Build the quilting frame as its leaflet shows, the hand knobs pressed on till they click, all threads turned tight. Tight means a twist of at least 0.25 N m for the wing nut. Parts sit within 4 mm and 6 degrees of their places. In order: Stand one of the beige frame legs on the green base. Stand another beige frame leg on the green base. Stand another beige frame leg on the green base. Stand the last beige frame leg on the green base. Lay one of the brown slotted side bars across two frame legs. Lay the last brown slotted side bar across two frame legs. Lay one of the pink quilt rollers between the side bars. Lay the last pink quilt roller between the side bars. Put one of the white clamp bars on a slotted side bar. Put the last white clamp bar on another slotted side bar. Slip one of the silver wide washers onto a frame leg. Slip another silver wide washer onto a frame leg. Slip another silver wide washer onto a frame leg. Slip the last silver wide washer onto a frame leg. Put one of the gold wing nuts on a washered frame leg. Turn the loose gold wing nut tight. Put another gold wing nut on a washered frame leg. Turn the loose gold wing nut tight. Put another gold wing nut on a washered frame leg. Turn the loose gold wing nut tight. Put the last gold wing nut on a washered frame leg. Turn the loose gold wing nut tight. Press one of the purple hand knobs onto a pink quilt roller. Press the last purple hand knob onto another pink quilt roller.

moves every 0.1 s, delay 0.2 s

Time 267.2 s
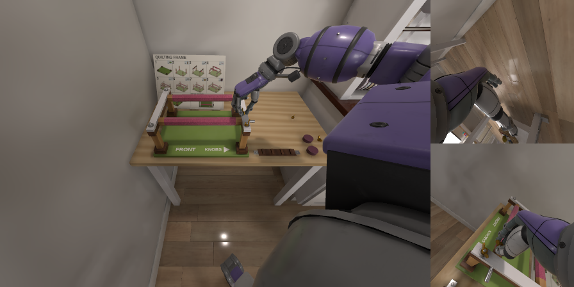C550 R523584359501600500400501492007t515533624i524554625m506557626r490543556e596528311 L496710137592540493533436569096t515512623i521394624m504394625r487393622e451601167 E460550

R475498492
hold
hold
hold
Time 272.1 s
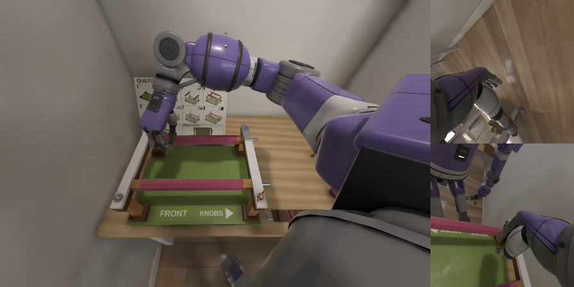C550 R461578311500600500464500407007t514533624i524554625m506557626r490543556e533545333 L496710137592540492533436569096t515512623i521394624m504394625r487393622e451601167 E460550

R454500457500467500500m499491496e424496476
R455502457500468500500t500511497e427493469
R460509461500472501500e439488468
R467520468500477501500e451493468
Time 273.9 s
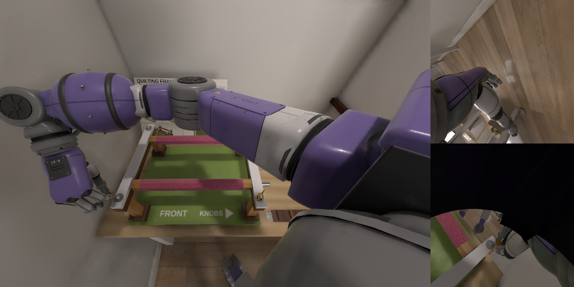C550 R430588282501600500539500408007t514534624i524553625m505557626r490543556e488544315 L496710137592540493533436569096t515512623i521394624m504394625r487393622e452601168 E460550

R506500503
R506500502
R506500502
R506501502
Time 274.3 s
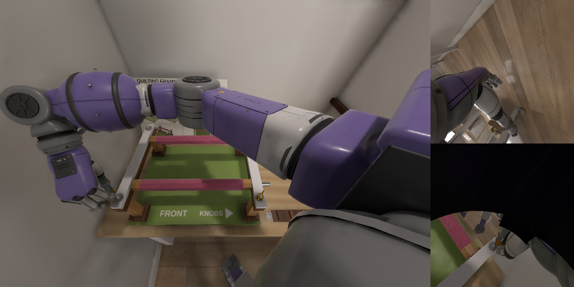C550 R432588283500600500539500408007t514534624i524553625m505557626r490543556e490544316 L496710137592540493533436569096t515512623i521394624m504394625r487393622e451601168 E460550

R504501502
R502502501
R500503500
R500503500
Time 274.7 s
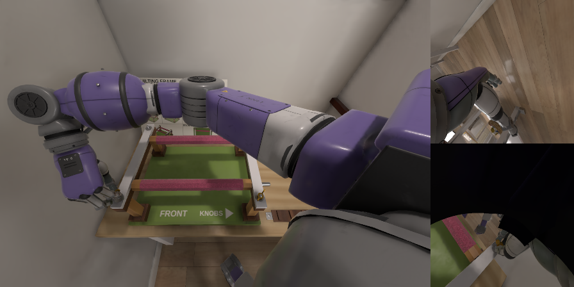C550 R434589284500600500539500408007t514534624i524553625m505557626r490543556e492545318 L496710137592540493533436569096t515512623i521394624m504394625r487393622e451601168 E460550

R500503500
R500503500
R500503500
R500503500
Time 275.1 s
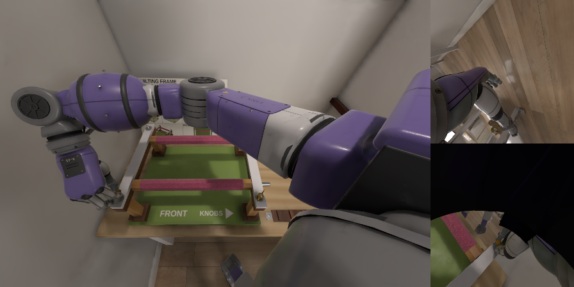C550 R435590284501600500539500408007t514534624i524553625m505557626r490543556e492546318 L496710137592540493533436569096t515512623i521394624m504394625r487393622e452601168 E460550

R500500500
hold
hold
hold
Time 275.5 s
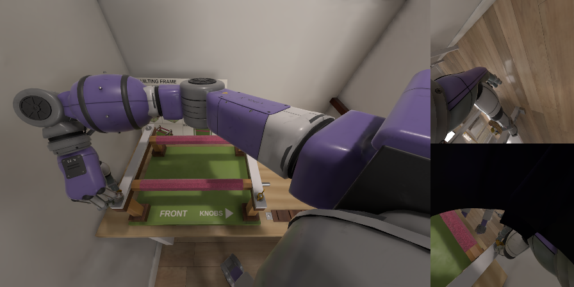C550 R435590284500600500539500408007t515533624i524553625m505557625r490543556e492546318 L496710137592540493533436569096t515512623i521394624m504394625r487393622e451601168 E460550

hold
hold
R501501500t501512496i499498499
hold
R501501501
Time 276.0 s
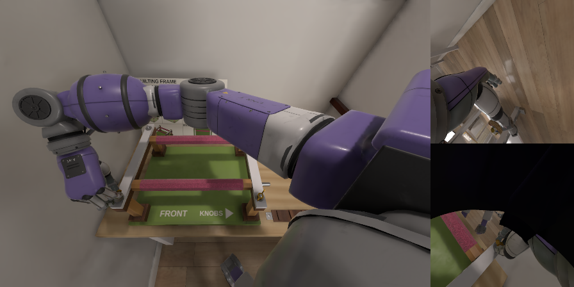C550 R435590284501600500539500408007t515533624i524553625m505557625r490543556e492546318 L496710137592540493533436569096t515512623i521394624m504394625r487393622e452601168 E460550

R499501502
R498501501
R498501500
R498501499
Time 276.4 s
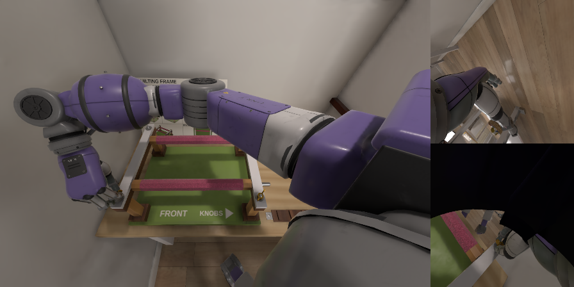C550 R435590285500600500539500408006t515534624i524554625m505557625r490543556e492546318 L496710137592540493533436569096t515512623i521394624m504394625r487393622e451601168 E460550

R499501498
R500501498
R501501498
R502501499
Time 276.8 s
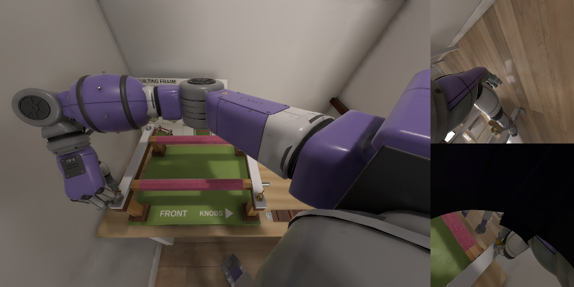C550 R434590284501600500539500408006t516534624i524554625m505556625r490543556e492546317 L496710137592540493533436569096t515512623i521394624m504394625r487393622e451601168 E460550

R502501500t499511496m500491495
R501500501
R501500502
R500501501
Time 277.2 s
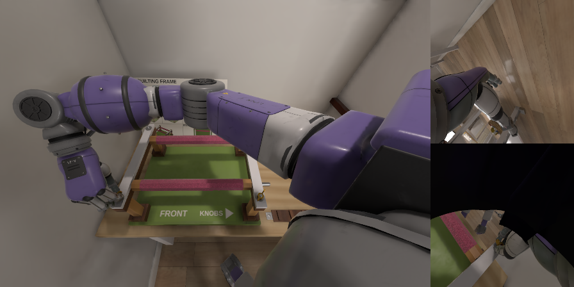C550 R435591284501600500539500408007t515533624i524554625m506556625r490543556e492546318 L496710137592540493533436569096t515512623i521394624m504394625r487393622e452601168 E460550

R499501500
R498501500
hold
hold
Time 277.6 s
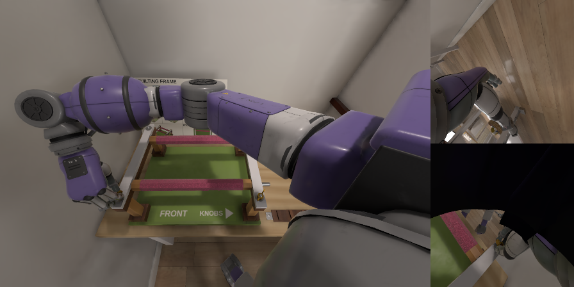C550 R435591284501600500539500408007t515533624i524554625m506556625r490543556e492546318 L496710137592540493533436569096t515512623i521394624m504394625r487393622e451601168 E460550

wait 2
R500502500499499501500
R500503500
R500504500500500500500
R500503500
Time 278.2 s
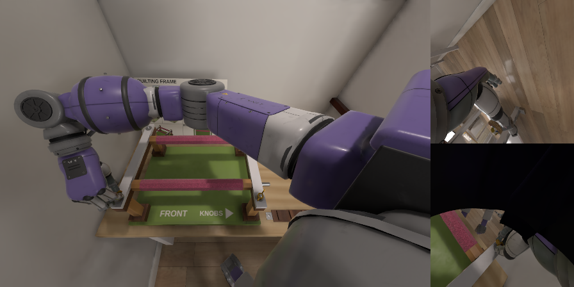C550 R435591284500600499540500408007t515533624i524554625m506556625r490543556e492547318 L496710137592540493533436569096t515512623i521394624m504394625r487393622e452601168 E460550

hold
R500501501
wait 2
R500502500500512500500t499506499i500499500m500496499
R500502500500526500500t500499500i500499500m500499500
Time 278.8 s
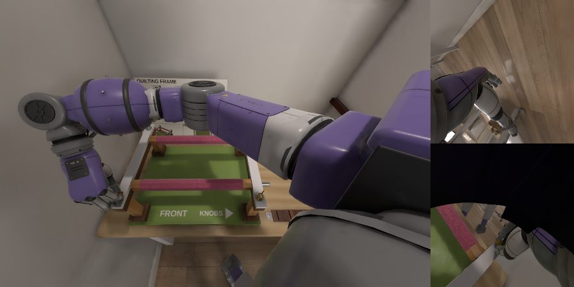C550 R434592284500600500540500408007t515534624i524554625m506557625r490543556e492547317 L496710137592540493533436569096t515512623i521394624m504394625r487393622e451601168 E460550

R500502500500540500500i500501500m500501500e534507519
R500502499500551500500t501499500i500503500m500501499
R500500499503555499500t501499500
R500499498505556498500
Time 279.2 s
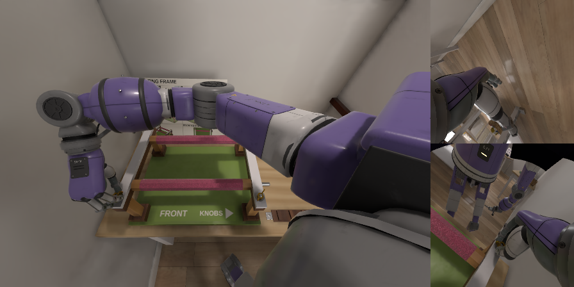C550 R434593284500600500508500400009t514532624i524554625m506558626r490543556e500549322 L496710137592540493533436569096t515512623i521394624m504394625r487393622e452601168 E460550

R498497498506556496500e522487513
R498497498506555495500
R497497498505554494500
R497497499503556493500t501501499m499496499
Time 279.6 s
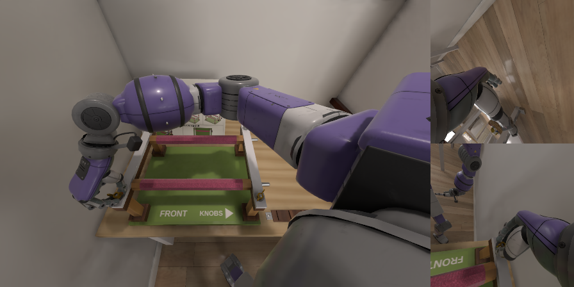C550 R434593284506600506435508424013t515530624i524556625m506561625r490543556e513548329 L496710137592540493533436569096t515512623i521394624m504394625r487393622e452601168 E460550

R497498500501556495500
R497499501501557498500t501502499
R498499502501557500500m500495498
R499499503500556500500e478504488
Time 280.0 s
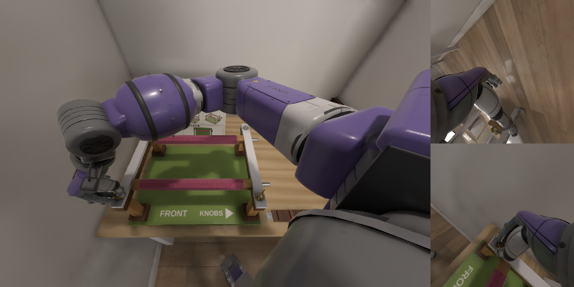C550 R434592283519598499402519502014t515530624i524556625m505561626r490543556e508545328 L496710137592540493533436569096t515512623i521394624m504394625r487393622e451601168 E460550

R499499503500557500500m500495498
R499500502500554500500t501503500m500495498e472496485
R500500501501537500500m500496498e479491490
R500500500501516500500
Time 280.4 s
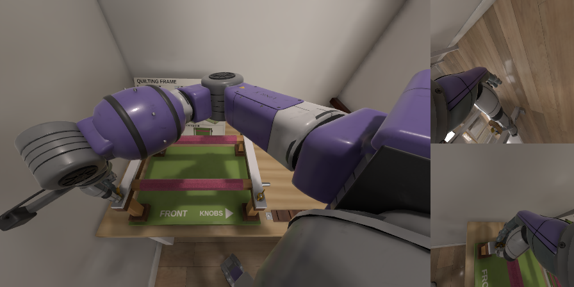C550 R433592284514598487426519564013t515530623i524556625m506560625r490543556e502547324 L496710137592540493533436569096t515512623i521394624m504394625r487393622e452601168 E460550

hold
R501500500
R501499500500497499500t501501500i500502500m500498498
R500496499500478499500m500499498
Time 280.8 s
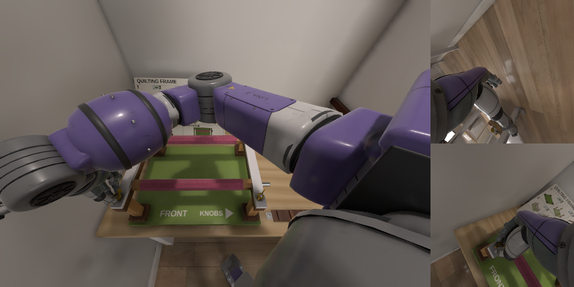C550 R433592284509598484451518585012t515531624i524556625m506559625r490543556e497544321 L496710137592540493533436569096t515512623i521394624m504394625r487393622e451601168 E460550

R500492497500455500500e521488515
R501489497499441500500t500499499e528485518
R502488497499438500500t500499500i500502500m500503501r500499501e528487516
R502492498499437501500t499500500i500504500m500505502r500499505e524493512
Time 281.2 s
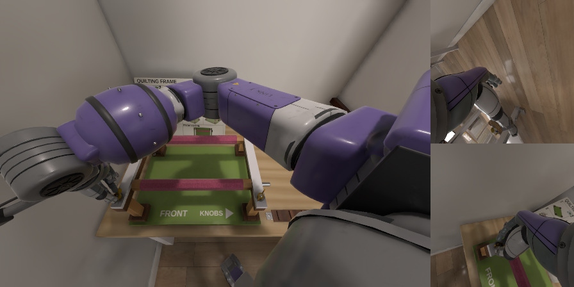C550 R433590283514598488427519566012t516531624i524558625m506558623r490543556e500542324 L496710137592540493533436569096t515512623i521394624m504394625r487393622e452601168 E460550

R502496498499437501500t499500501i500504500r500498506
R502499499499438501500r500498506
R502499499499441501500r500499505
R503500500499439500500
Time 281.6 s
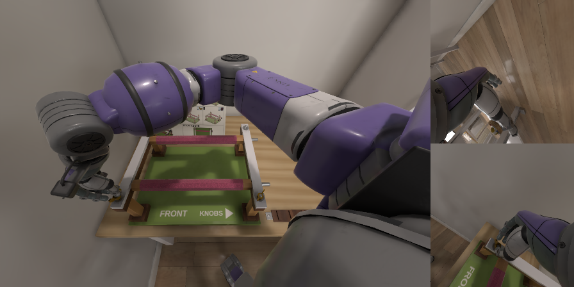C550 R434587283519598503403519485016t515531624i524562625m506562625r490541561e510539329 L496710137592540493533436569096t515512623i521394624m504394625r487393622e452601168 E460550

R502500500500439500500
R502500501500438500500r500500501
R502500501500437500500
R502500502500437500500e469497483
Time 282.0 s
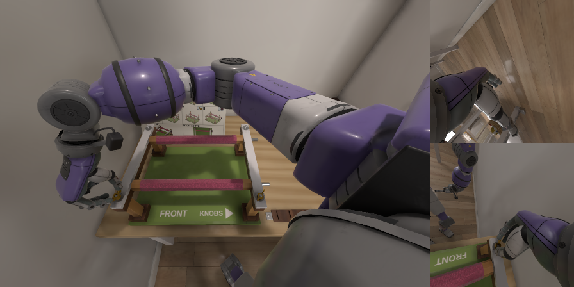C550 R435587283510598516447519417017t515530624i524563625m506563625r490540565e507540328 L496710137592540493533436569096t515512623i521394624m504394625r487393622e452601168 E460550

R502500503500438500500
R501501503500438500500
R500504503501440500500e472484481
R500509502501458500500e481484487
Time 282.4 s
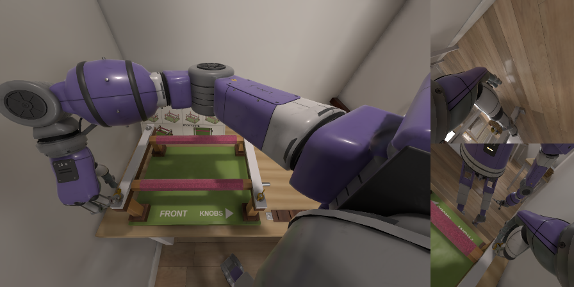C550 R435586284493598517532518407017t515530624i524563625m506563625r490540566e495540321 L496710137592540493533436569096t515512623i521394624m504394625r487393622e451601168 E460550

R500514502501484499500
R501514500501516499500
R500507499501543500500
R500501498501558500500
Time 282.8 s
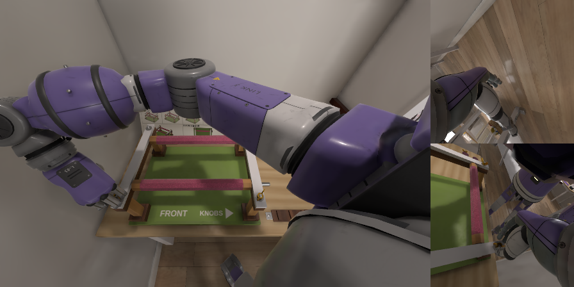C550 R435590285485598510578518440017t515530624i524563625m506563625r490540566e488537316 L496711138592540493533436569096t515512623i521394624m504394625r487393622e452601168 E460550

R499500497500563500500
R498500497500563500500
R498500498499563501500t501501500m501500500e532500519
R497500499499563501500
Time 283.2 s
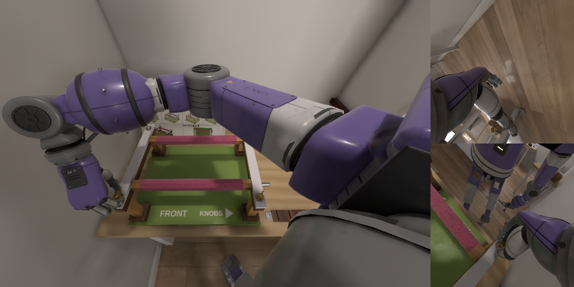C550 R435592284499598519510519402018t514530624i524563625m506564625r490540566e499542324 L496710137592540493533436569096t515512623i521394624m504394625r487393622e452601168 E460550

R497499500500560501500m500499500
R497499500500557500500t502501500
R497500500500556500500e510487506
R497500501499555501500
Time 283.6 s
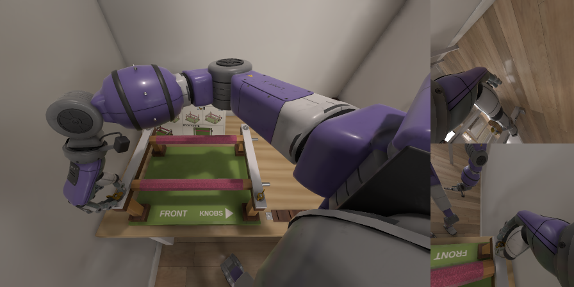C550 R434592283513598514431519430018t514530625i524563625m507564626r490540566e509539329 L496710137592540493533436569096t515512623i521394624m504394625r487393622e451601168 E460550

R497500501500557501500
R498500502500560500500m500498500e488500495
R498500502500561500500
R498500503500562500500t501502499m499498499e474503487
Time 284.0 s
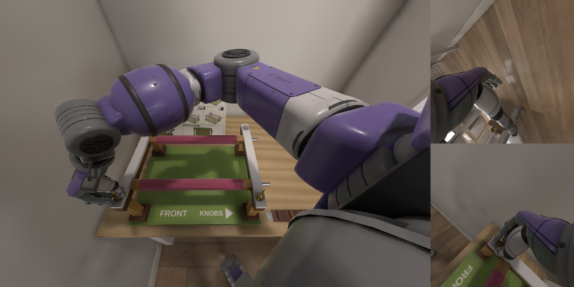C550 R434592283518598502402519490018t515530625i524563625m507564626r490540566e510537329 L496710137592540493533436569096t515512623i521394624m504394625r487393622e451601168 E460550

R499500503500563500500m499498499
R499500503500553500500
R500500501501532500500
R500500500
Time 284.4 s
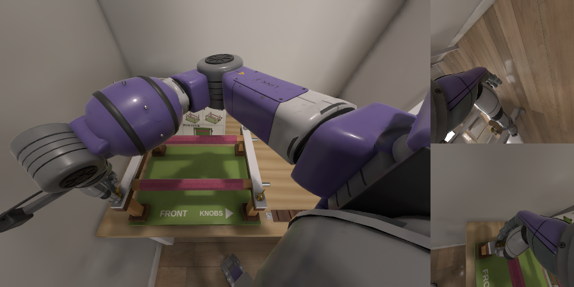C550 R433592284513598487429519568018t515530624i524563625m506563625r490540566e500538325 L496710137592540493533436569096t515512623i521394624m504394625r487393622e451601168 E460550

Rt500502500
hold
R500498500500491500500
R500494498500468500500e515488511
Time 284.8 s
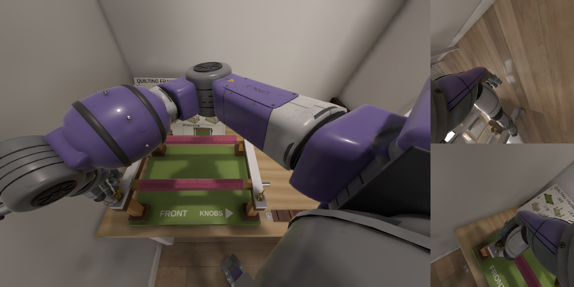C550 R433592284509598484451518585018t515530624i524563625m506563625r490540566e496540322 L496710137592540493533436569096t515512623i521394624m504394625r487393622e451601168 E460550

R501490497499448500500e526485517
R502488497499439500500m500501500e529487517
R502490498499438500500t500499500e527492514
R502494498500439500500e521496510
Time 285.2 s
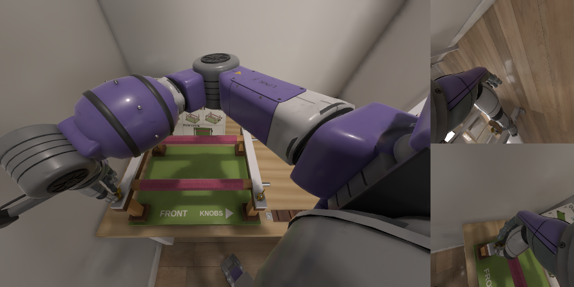C550 R433589283515598489422518560016t515531624i524563625m506562625r490540566e501537325 L496710137592540493533436569096t515512623i521394624m504394625r487393622e451601168 E460550

R502498498499440501500e513500505
R502500499499441501500
R502500500499441501500
R503500500499441500500
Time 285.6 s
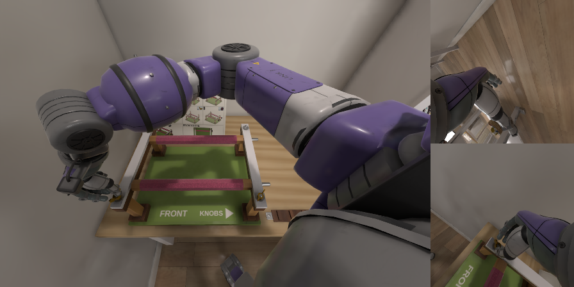C550 R434587283519598505404519479017t515531624i524563625m506563625r490540566e510534330 L496710137592540493533436569096t515512623i521394624m504394625r487393622e451601168 E460550

R502500500499440500500
R502500500500440500500
R502500501500439500500
R502500502500438500500e469498482
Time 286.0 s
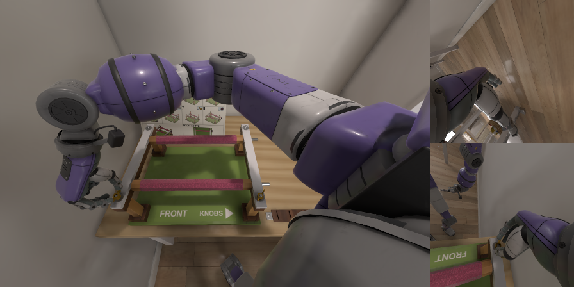C550 R435587284507598517462518409017t515531624i524563625m506563625r490540566e504538326 L496710137592540493533436569096t515512623i521394624m504394625r487393622e451601168 E460550

R501500503500439500500
R501501503501438500500
R500504503501441500500e473490481
R500511502501462500500e483487488
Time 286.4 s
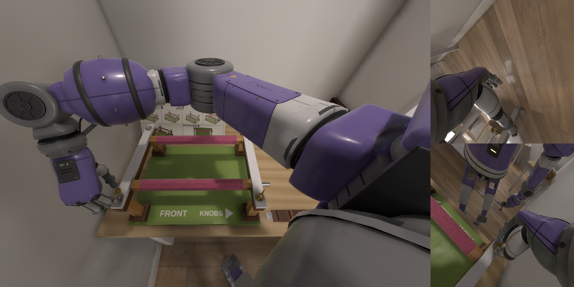C550 R435587284491598515545517412017t515531624i524563625m506563625r490540566e492538319 L496710137592540492533436569096t515512623i521394624m504394625r487393622e452601168 E460550

R500515501501489499500e493495495
R500512500501522500500e508504506
R500505498501547500500
R500500498500560500500
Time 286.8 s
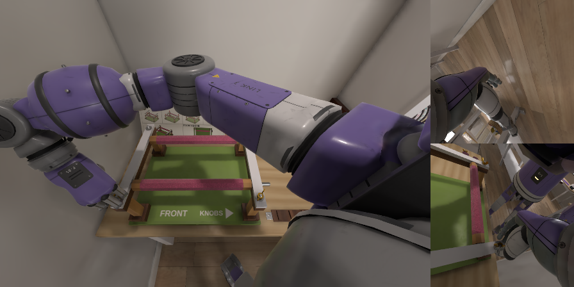C550 R435591285486598511576518437017t515531624i524563625m506563625r490540566e489536317 L496710137592540493533436569096t515512623i521394624m504394625r487393622e452601168 E460550

R500500497500563500500
R498500498500562500500
R497500498500562500500
R497500499499561501500t501501500m501499500e528494515
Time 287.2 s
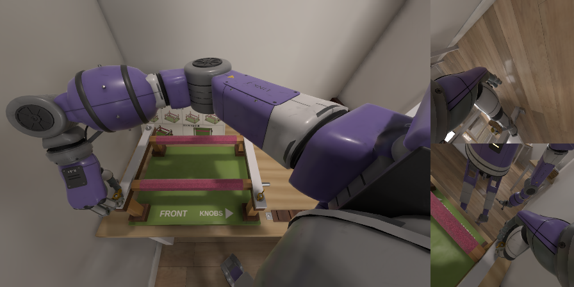C550 R435592284499598519505519402018t514530624i524563625m506564625r490540566e500539324 L496710137592540493533436569096t515512623i521394624m504394625r487393622e452601168 E460550

R497500500499560501500
R497499500500558501500
R498500500500554501500e509486505
R498500501500553501500m499498500
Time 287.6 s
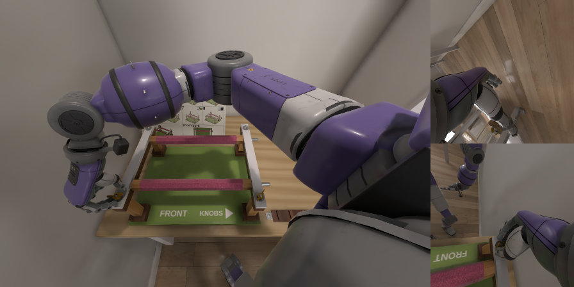C550 R434592283513598514436519426018t514530624i524563625m507564625r490540566e508537329 L496710137592540493533436569096t515512623i521394624m504394625r487393622e452601168 E460550

R498500501499554500500
R497500502499557500500t502502500e488498495
R497500502500559500500
R498500503501563500500m499498499
